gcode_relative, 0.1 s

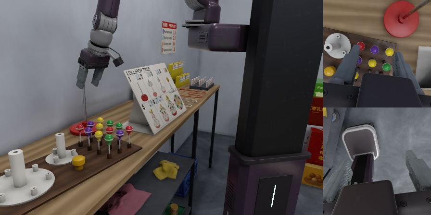R 329 -248 323, 0 0 -100, 0 -100 0, 94. L 114 581 238, 27 31 -91, 71 -70 -2, 58. Base. Camera -769 512 401, 93 -22 -28, -22 -98 3

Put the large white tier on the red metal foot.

T2 G91 G1 X-11.8 Y6.6 Z-4.9 A0.5 B-0.4 C3.6 S58.1
